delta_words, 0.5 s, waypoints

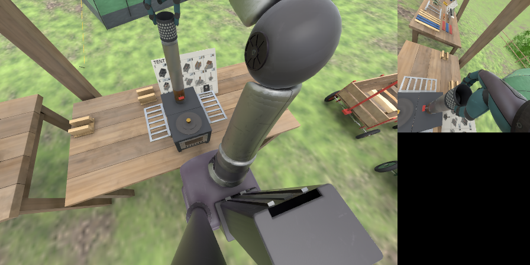R -103 218 501, -1 100 -1, -98 -1 18, 50, tips 15 14 124, 24 79 125, 6 80 125, -10 43 56, -22 42 51. Base. Camera 802, 0 90 44, 100 0 0

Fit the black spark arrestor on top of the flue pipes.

R down 12 away 2 close 15t502523496i498488498m501489497r500500500l500500500 B500500500
